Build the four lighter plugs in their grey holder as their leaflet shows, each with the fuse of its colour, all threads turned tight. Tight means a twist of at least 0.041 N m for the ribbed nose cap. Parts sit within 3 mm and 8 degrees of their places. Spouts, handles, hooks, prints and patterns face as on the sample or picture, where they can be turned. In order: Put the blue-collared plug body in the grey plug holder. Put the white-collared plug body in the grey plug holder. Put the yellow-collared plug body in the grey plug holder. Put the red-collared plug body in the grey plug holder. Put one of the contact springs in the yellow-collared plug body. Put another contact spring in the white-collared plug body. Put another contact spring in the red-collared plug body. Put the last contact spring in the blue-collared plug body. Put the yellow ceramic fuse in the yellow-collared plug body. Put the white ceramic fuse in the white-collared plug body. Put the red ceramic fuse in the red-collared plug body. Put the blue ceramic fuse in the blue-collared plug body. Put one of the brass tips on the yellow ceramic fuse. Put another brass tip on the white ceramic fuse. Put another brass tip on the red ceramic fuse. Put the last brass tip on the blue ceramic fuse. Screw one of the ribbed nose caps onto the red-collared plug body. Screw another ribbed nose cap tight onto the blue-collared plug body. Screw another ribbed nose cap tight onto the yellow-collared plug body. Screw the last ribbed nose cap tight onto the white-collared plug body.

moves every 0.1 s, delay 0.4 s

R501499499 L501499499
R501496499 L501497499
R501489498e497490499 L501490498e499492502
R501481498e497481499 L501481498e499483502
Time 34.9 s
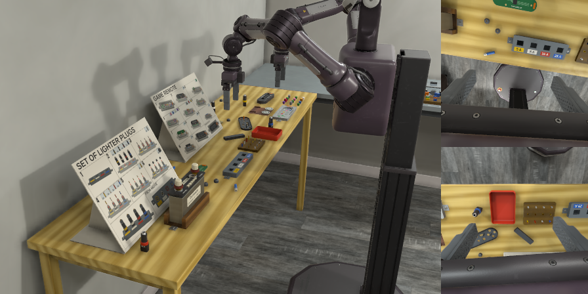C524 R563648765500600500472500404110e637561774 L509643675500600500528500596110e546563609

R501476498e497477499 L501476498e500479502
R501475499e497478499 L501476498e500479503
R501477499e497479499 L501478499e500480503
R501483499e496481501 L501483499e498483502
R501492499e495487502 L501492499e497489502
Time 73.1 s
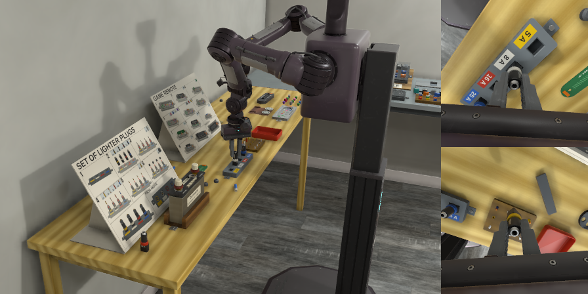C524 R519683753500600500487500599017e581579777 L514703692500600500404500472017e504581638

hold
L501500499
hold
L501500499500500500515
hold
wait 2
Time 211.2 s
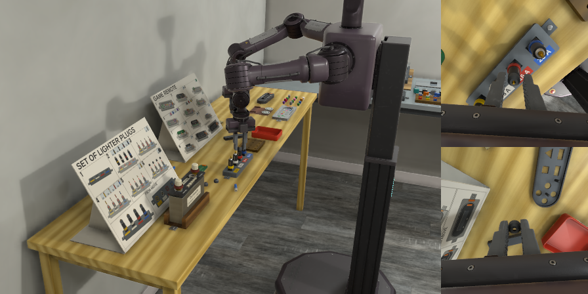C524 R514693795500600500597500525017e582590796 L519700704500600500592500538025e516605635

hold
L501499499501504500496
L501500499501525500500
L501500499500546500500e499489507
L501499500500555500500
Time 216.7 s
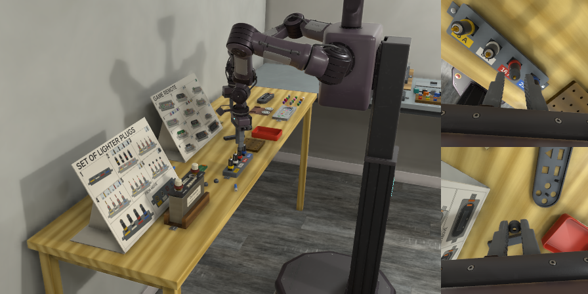C524 R514693795500600500597500525017e582590796 L518695704500600500468500595028e518578646

R504498465500457500500e495497495 L490501483500451500500
R505498462500454500500 L490502483500451500500
R505497461500453500500e491495491 L490502483500452500500
R504497461500453500500e490499491 L489501484500451500500
R505499461499453500500e488497488 L490502484500451500500
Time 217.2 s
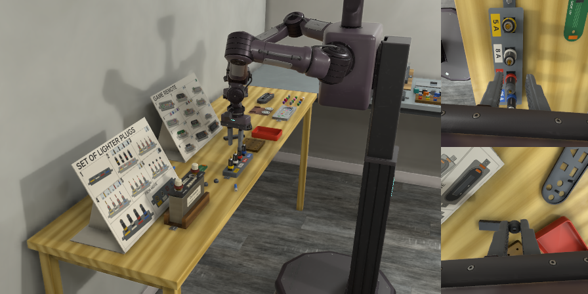C524 R515693785500600500577500564017e581588795 L513693696500600500407500536032e516582635

R505498461499452500500e486491484 L490502484500451500500
R505498461500452500500e486492483 L490502484500451500500
R505497461500452500500e486499484 L490503483500451500500
R505498461500452500500 L490503484500451500500
R505498462500452500500 L490503484499452500500
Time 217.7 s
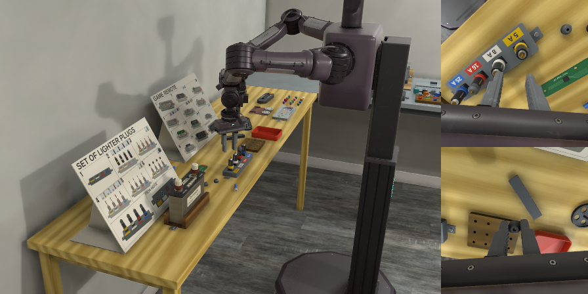C524 R518692764500600500497500600017e578585791 L507695687500600500416500446032e516589624

R505498462500453500500 L490503485499452500500
R504498462499453500500 L491503485500451500500e503508489
R505498462499452500500 L491503484500451501500e503505490
R505497462500452500500 L490502485500451501500
R505499464501453500500 L490503485500451500500
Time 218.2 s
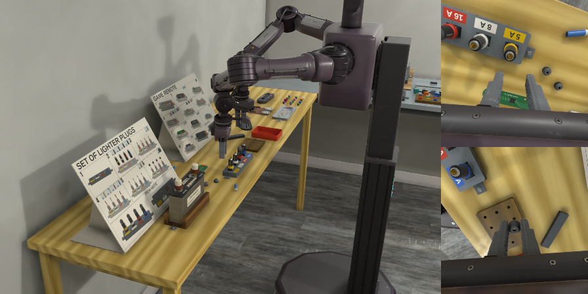C524 R520691742500600500418500557017e571580782 L501697678500600500495500400032e518595614

R504502467500456500500 L491504484500451500500
R503507475499465500500 L491503484500451500500
R502511488500478500500 L491503485500451500500
R502510496500490500500 L490503486500452500500e503505494
R502505500 L491503487500452500500e502504496
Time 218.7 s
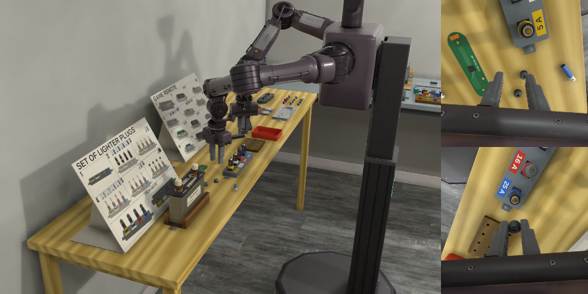C524 R523691721500600501405500469017e564575766 L495699669500600500578500437032e520599607

L491505486500451500500
L492507486500451500500
L493509488500452500500
L494512490500455500500
L496514493500464500500
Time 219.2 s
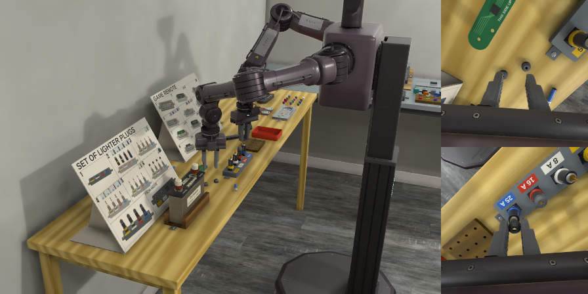C524 R523695716500600500418501443017e561575758 L489701660500600500596500527032e523603601

L499514497500477500500
L501510500500489500500e498502505
L501504500e498500504
hold
hold
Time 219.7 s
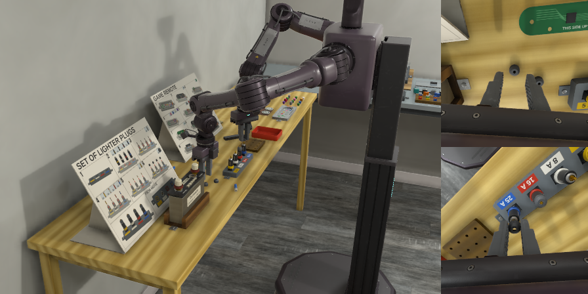C524 R523695716500600500418501443017e561575759 L485708654500600500548500588032e525609599

hold
hold
L502499502
R502500502
L502499502
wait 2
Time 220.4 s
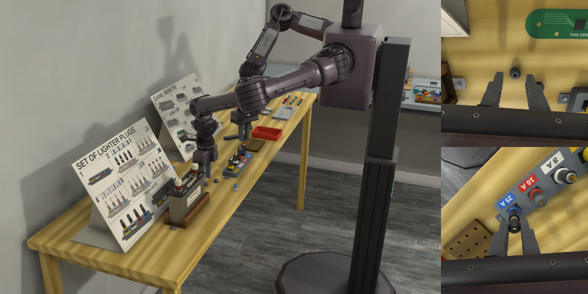C524 R523695716500600500417501444017e561575759 L485711654500600500543500590032e525610600

hold
R501500500499494501500
R501501500499489501500
R501501501500487500500
R502502500500487500500
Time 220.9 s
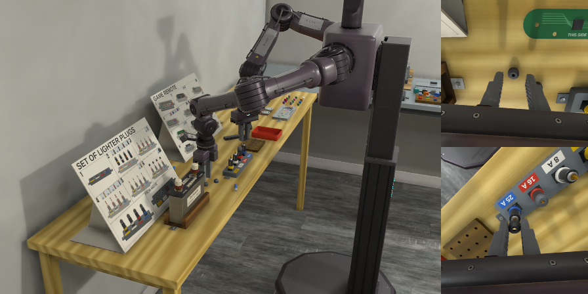C524 R523695716500600500417501444017e561576759 L486711655500600500543500590032e525610600

R501502501500488500500
R501502501500489500500
R501501500500489500500
R501502500500490501500
R501502501500491501500
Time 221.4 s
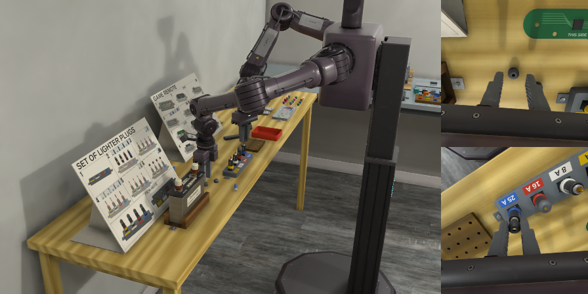C524 R523696716500600500431500428017e561575758 L486711655500600500543500590032e525610600

R502502501500490500500
R502502500500491500500
R501503500500493500500
R501503501500496500500
R502503501500503500500
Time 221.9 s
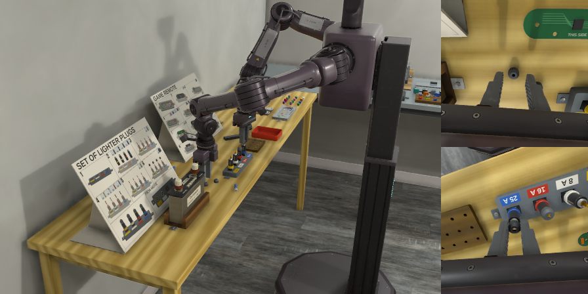C524 R523698716500600500447500415017e561574756 L486711655500600500543500590032e525610600

R501502500500523500500
R501500500500544500500
R502500500500553500500
R501500500499554501500e501525520
R501499501499554500500
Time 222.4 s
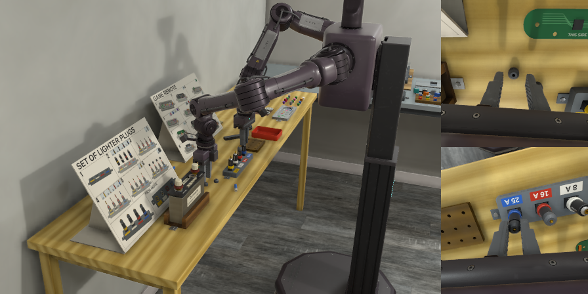C524 R523700716500600500448500415017e560575754 L486711655500600500543500590032e525610600

R501499501500554500500
R501500500500554500500
R501500500500554500500
R501499501500554500500
R501500501500554500500
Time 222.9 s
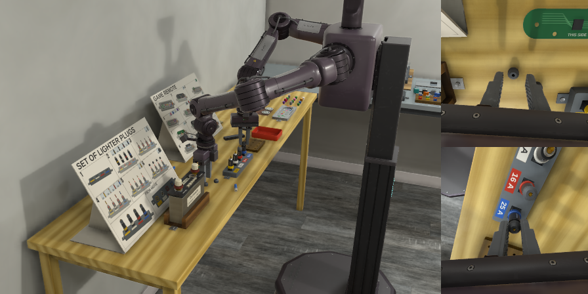C524 R523700716500600499400500499017e561585764 L486711655500600500543500590032e525610600

R501500501500554500500e502512504 Le499501503
R501499500500554501500
R501500500500555501500
R501500501500554500500
R501499501500554500500
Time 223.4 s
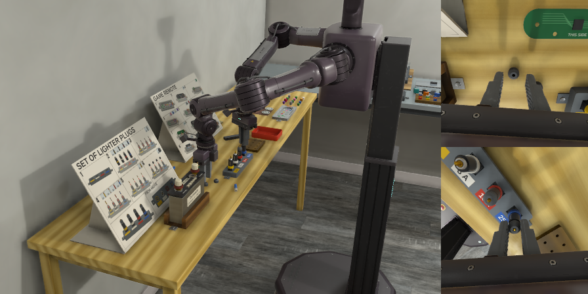C524 R523700716500600500449501586017e562595769 L486711655500600500543500590032e525610600

R502499501500555500500e501513500
R502500501500554500500e501508500
R501500500500554500500e500502499
R501499501500554500500e499501498
R501499501500554500500e498499497
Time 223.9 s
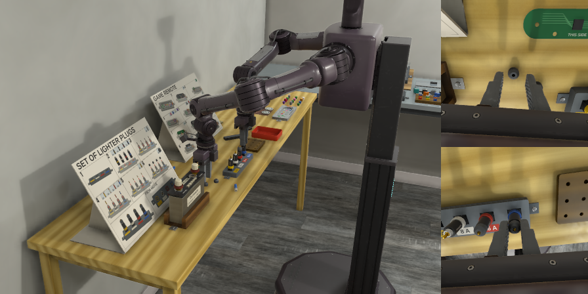C524 R523700716500600500549500587017e564603772 L486711655500600500543500590032e525610600

R501500501500554500500e499501498
R502500500500554500500e499499498
R502499500500555500500e499500498
R502499500500555500500e499501498
R501500501500555500500e499501498
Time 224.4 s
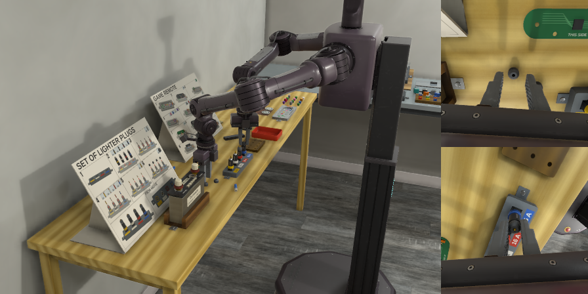C524 R523700716500600500600500501017e564605772 L486711655500600500543500590032e525610600

R501499501500554500500e499500498
R502499500500554500500
R502500500500551500510e501510499
R501500501499533500508
R501499501500513500500
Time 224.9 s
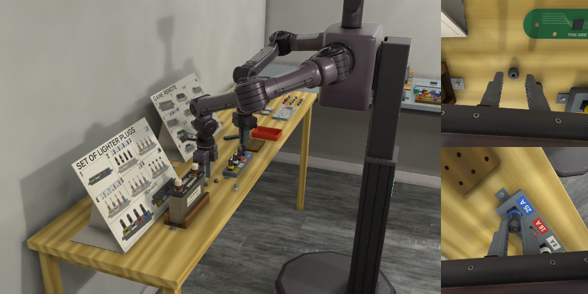C524 R523700716500600500551500414017e564605772 L486711655500600500543500590032e525610600

R502499500500504500500
hold
hold
hold
hold
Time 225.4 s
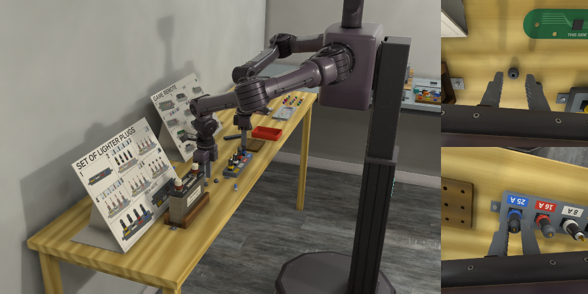C524 R523700716500600500491500400024e565608772 L486711655500600500543500590032e525610600

hold
R501499501500475500500
R501499501500450500500
R501499501500442501500e494484494
R501499500500442501500
R501499500500443500500
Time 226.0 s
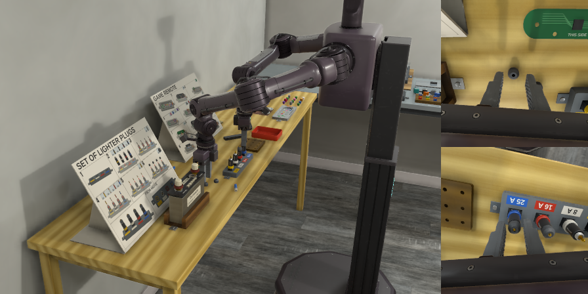C524 R523700716500600500496500400025e565608773 L486711655500600500543500590032e525610600

R502499500500442500500
R501499501500442501500e496482493
R501499501500442500500
R501499501500442500500
R502500500500443500500e496483488
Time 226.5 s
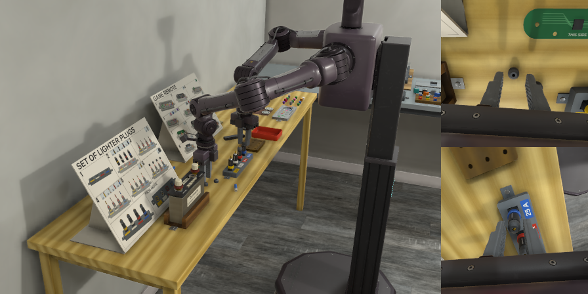C524 R523700716500600500587500451025e563600771 L486711655500600500543500590032e525610600

R502499501500443501500
R501499501500442501500
R501499501500442500500
R502499500500442500500e497483483
R501499500500442500500e499488490
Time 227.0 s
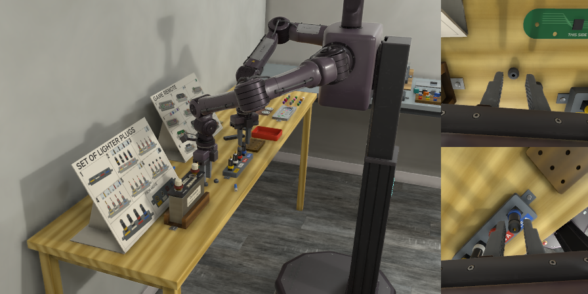C524 R523700716500600500582500557025e561590766 L486711655500600500543500590032e525610600

R501499500500442500500e499499496
R501499501500443500500e500503502
R501499501500443501500e500501501
R501499501500442500500e499500497
R501499500500442500500e499501498
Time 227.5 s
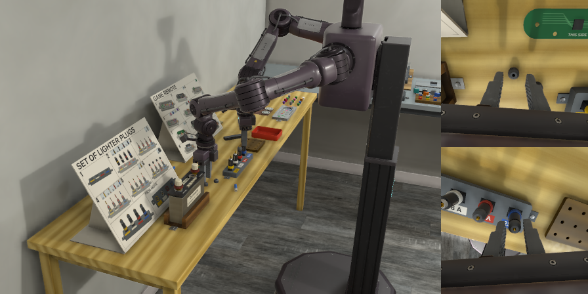C524 R523700716500600500484500599025e560581760 L486711655500600500543500590032e525610600

R501500500500442500500e499502498
R502500500500446500489e499502498
R502499501500467500500
R501499501500489500500
hold
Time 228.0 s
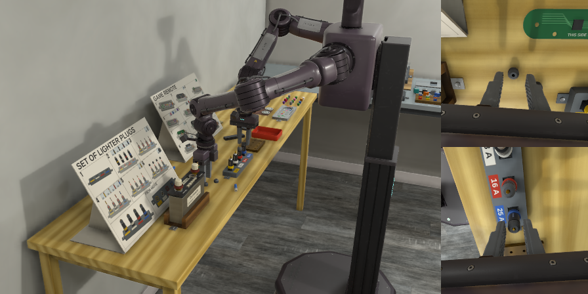C524 R523700716500600500405500530025e560581760 L486710655500600500543500590032e525610600

R502499500500504500500
R502499501500525500500
R501500501500547500496
R501500501500556501500
R501500501500557501500
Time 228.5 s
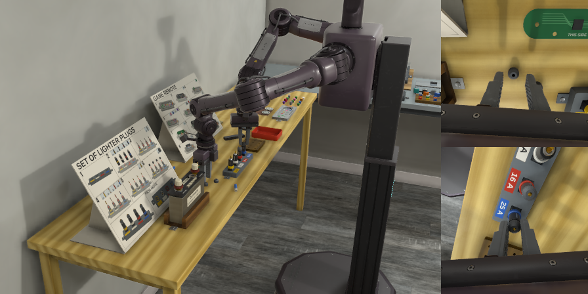C524 R523700716500600500400500490017e560580760 L486711655500600500543500590032e525610600

R501500500500557500500
R501500500500558500500
R501500500500557501500
R501500501500557501500
R501500501500558500500
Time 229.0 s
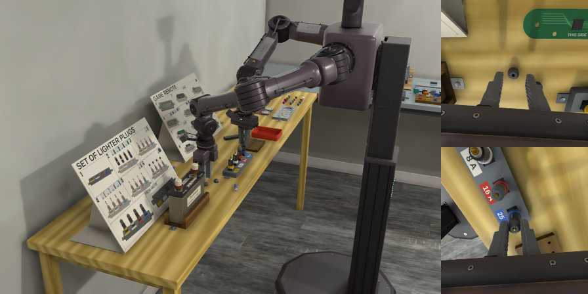C524 R523700716500600500432500573017e561588766 L486710655500600500543500590032e525610600

R501500501500557500500e503515504
R501500500500557500500
R502500500500558500500
R502500501500557500500e501507500
R501500501500557500500e500500499
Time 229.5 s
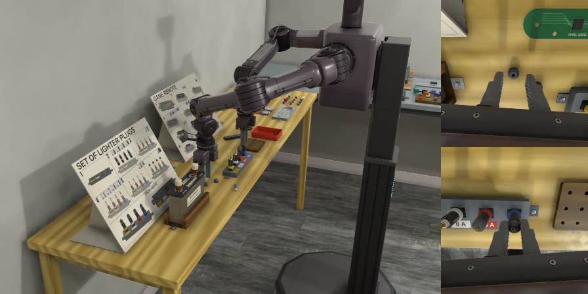C524 R523700716500600500535500594017e563599770 L486711655500600500543500590032e525610600

R501500500500557500500e499499498
R502500500500557500500
R501500500500557500500e500502499
R501500501500558500500e498497497
R501500501500558500500e499499498
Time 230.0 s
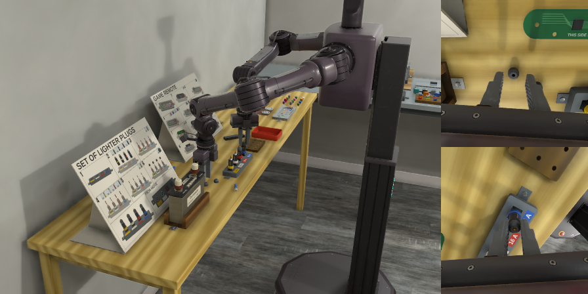C524 R523700716500600499599500510017e564604772 L486711655500600500543500590032e525610600

R501500501500557500500e499500498
R501500501500557500500e499501498
R501500501500554500510
R502500501500535500508
R502500500500514500500
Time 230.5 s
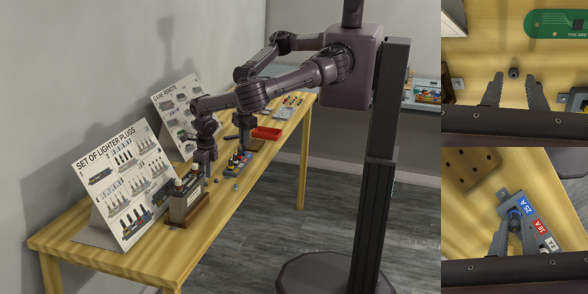C524 R523700716500600500554500416017e564605772 L486710655500600500543500590032e525610600

hold
hold
hold
hold
R501499501
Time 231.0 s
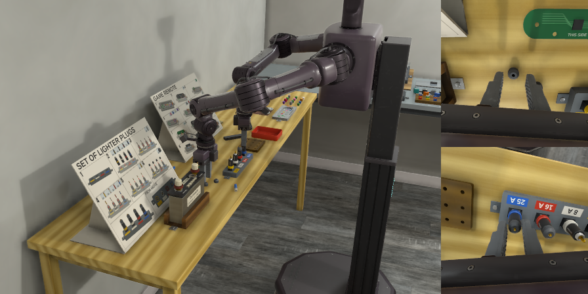C524 R523700716500600500491500400025e564607772 L486711655500600500543500590032e525610600

hold
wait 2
R501499500500476500500
R502499500500451500500e496486496
R502498500500443501500
R501499501500443501500
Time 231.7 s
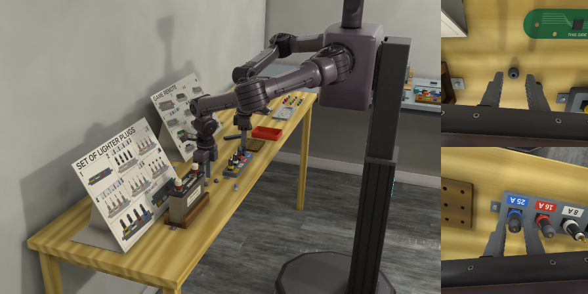C524 R523700716500600500491500400025e564607772 L486711655500600500543500590032e525610600

R501499501500443500500e494483492
R501499500500442500500
R501499500500442500500
R502500501500442500500
R502499501500442500500e496481489
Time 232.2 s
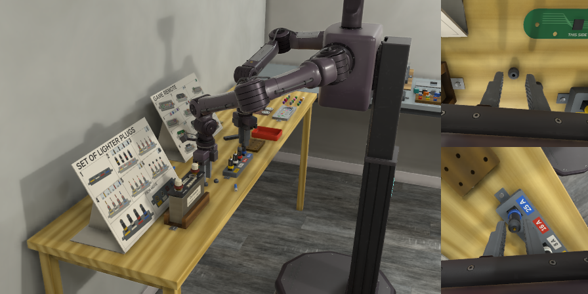C524 R523700716499600500566500425025e563601771 L486711655500600500543500590032e525610600

R502499500500443500500
R501499500500443501500
R501499500500442501500
R501499501500442500500e498482486
R502499501500442500500e498489488
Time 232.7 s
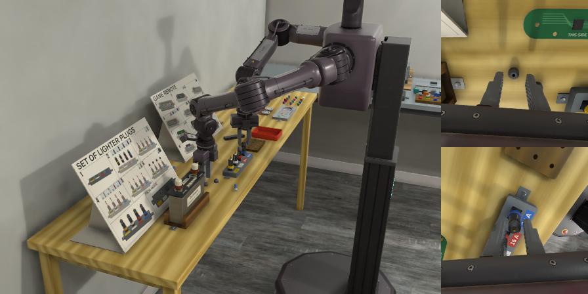C524 R523700716500600500596500527025e561591767 L486710655500600500543500590032e525610600

R501499501500442500500e499496494
R501499501500442500500e499500497
R501499500500443500500e499500497
R501499500500443500500e499501498
R501500500500442500500e499503499
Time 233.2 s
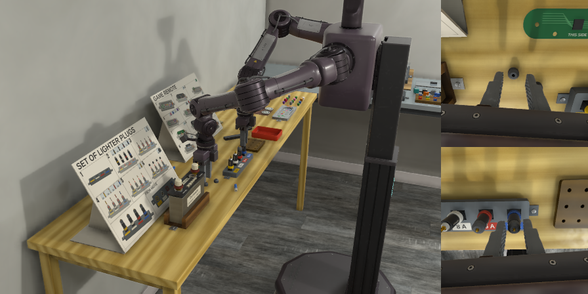C524 R523700716500600500518500598025e560582761 L486711655500600500543500590032e525610600

R502500500500442500500e500503502
R502499501500442500500e500499499
R501499501500446500489e500500500
R501499500500467500500
hold
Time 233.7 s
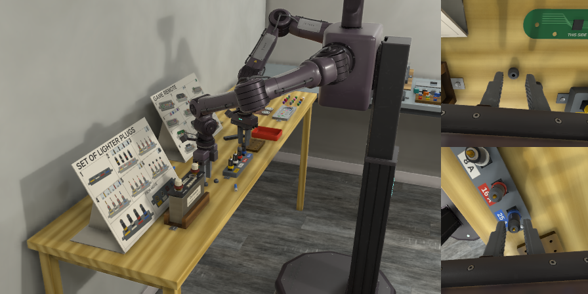C524 R523700716500600500420500560025e560581760 L486710655500600500543500590032e525610600

hold
R501499501499504500500
R501500501499524500500
R501500500500547500496
R502500500500556500500
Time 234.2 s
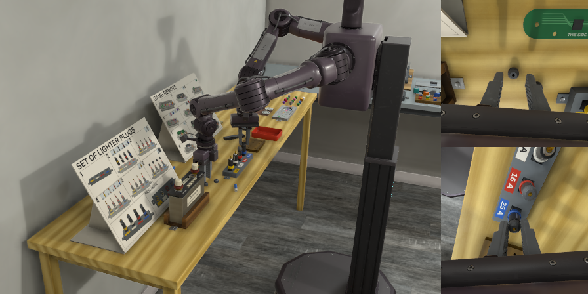C524 R523700716500600500401500490017e560581760 L486711655500600500543500590032e525610600

R502500500500557501500
R501500501500557501500
R501500501500557500500
R501500500500557500500e501518505
R501500500500558500500
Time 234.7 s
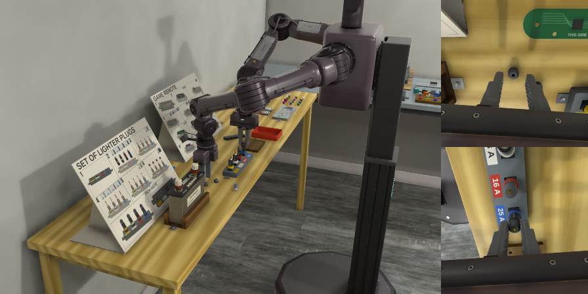C524 R523700716500600500412500547017e561587764 L486711655500600500543500590032e525610600

R501500501500558500500
R501500501500557501500
R501500501500557501500e502515502
R501500501500557500500
R501500501500558500500e500507499
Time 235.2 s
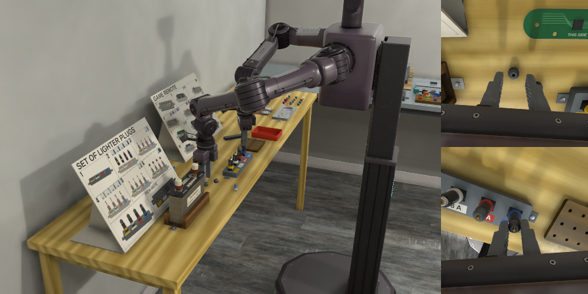C524 R523700716500600500503500600017e562597769 L486710655500600500543500590032e525610600

R501500501500558500500e499503498
R501500500500557500500e499500498
R502500501500557500500
R502500501500557500500e499502498
R502500501500558500500e498498497
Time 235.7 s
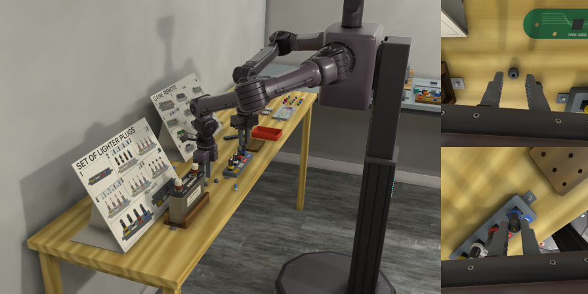C524 R523700716500600500591500542017e564604772 L486711655500600500543500590032e525610600

R502500500500558500500e498499497
R502500500500557500500e499501498
R501500501500557500500e500502499
R501500501500554500510
R501500501500535500508
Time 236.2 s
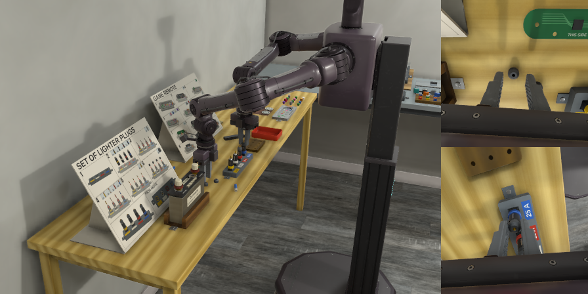C524 R523700716500600500578500438017e564605772 L486710655500600500543500590032e525610600

R502500500500514500500
hold
hold
hold
hold
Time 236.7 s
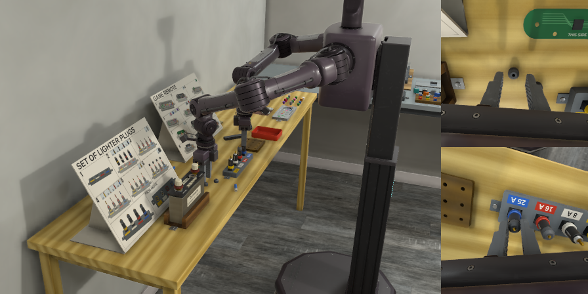C524 R523700716500600500494500400017e564607772 L486711655500600500543500590032e525610600

hold
hold
R501499501500476500500e497491497
R501498501500451500500
R501498500500443500500
R501499501500442500500e497484496
